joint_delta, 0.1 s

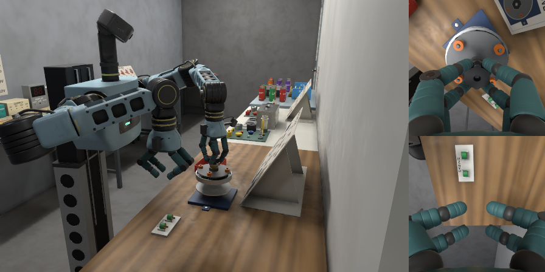R joints 128 89 -110 123 -80 104 -135, 360 -364 186, 0 0 -100, 99 -17 0, 22, tips 19 -19 109, 19 19 109, -19 19 109, -19 -19 109. L joints 111 -9 -107 66 -63 81 21, 449 -111 149, 0 0 -100, 66 -75 0, 12, tips 19 15 130, 19 -13 130, -19 -16 131, -19 14 130. Torso joints 644. Base. Camera 570 -1043 517, -15 94 -30, 99 16 0

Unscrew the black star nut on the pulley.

R500500500499500500500500t500500500i500500500m500500500r500500500 L527491463500544477887504t500501500i500497501m500500500r500502501 B500500500
